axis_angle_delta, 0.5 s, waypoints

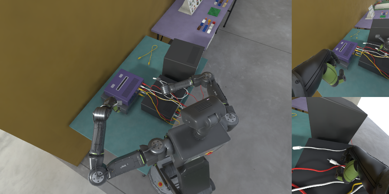R 530 -101 146, 26 7 -96, 27 -96 0, 11, tips 17 29 107, 17 65 108, 6 43 74, -10 40 66, -21 39 60. L 381 337 418, -1 -42 -91, -100 1 0, 11, tips 18 -29 106, 17 -65 107, 6 -43 74, -10 -40 66, -21 -39 60. Base. Camera -155 361 1391, 48 -18 -86, -36 -93 0

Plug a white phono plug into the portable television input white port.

right position: 2.0 0.2 -0.4; gripper: 0.4; thumb: 0.1 0.4 0.0; index: 0.0 -0.6 0.0; middle: 0.0 0.0 0.0; ring: 0.0 0.0 0.0; little: 0.0 -0.1 -0.1
left position: 0.0 0.0 0.0; gripper: 1.1; thumb: 0.0 0.0 0.0; index: 0.0 0.0 0.0; middle: 0.0 0.0 0.0; ring: 0.0 0.0 -0.1; little: 0.0 0.0 0.0
base: 0.0 0.0 0.0
